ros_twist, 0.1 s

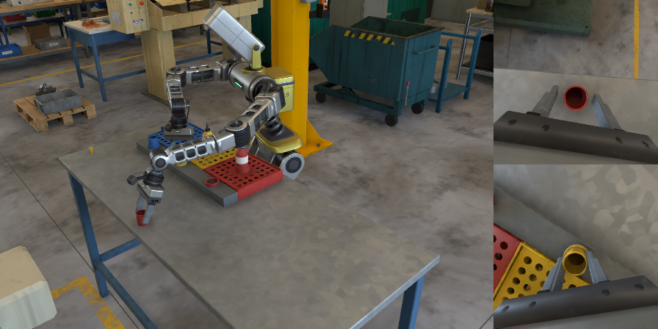R 434 140 73, 12 22 -97, 89 -46 0, 39. L 650 441 34, 42 7 -91, 17 -99 0, 64. Base. Camera 757 1774 904, -31 -82 -47, -93 37 -4

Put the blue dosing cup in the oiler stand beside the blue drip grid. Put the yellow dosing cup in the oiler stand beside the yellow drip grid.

right_twist: {linear: {x: 0.000, y: 0.000, z: 0.000}, angular: {x: 0.00, y: 0.00, z: 0.00}}
right_gripper: {position: 0.050}
left_twist: {linear: {x: 0.000, y: 0.000, z: 0.000}, angular: {x: 0.00, y: 0.00, z: 0.00}}
left_gripper: {position: 0.046}
cmd_vel: {linear: {x: 0.000, y: 0.000}, angular: {z: 0.00}}
